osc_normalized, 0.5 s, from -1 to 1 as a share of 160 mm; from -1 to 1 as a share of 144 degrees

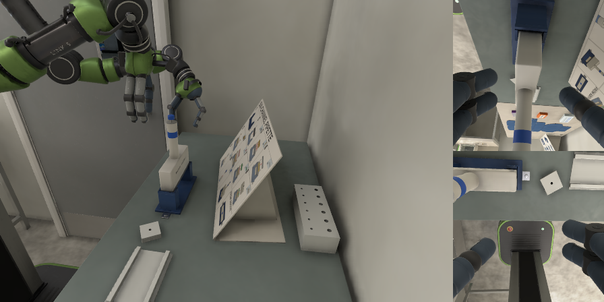R 581 60 320, -3 -7 -100, 13 -99 6, 59, tips 0 -39 146, 12 38 146, -12 38 146. L 612 286 205, 1 -57 -82, 100 -1 1, 55, tips 0 37 145, 12 -36 147, -12 -36 147. Base. Camera 862 -497 533, -12 87 -47, 99 14 2

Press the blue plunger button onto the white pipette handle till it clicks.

done
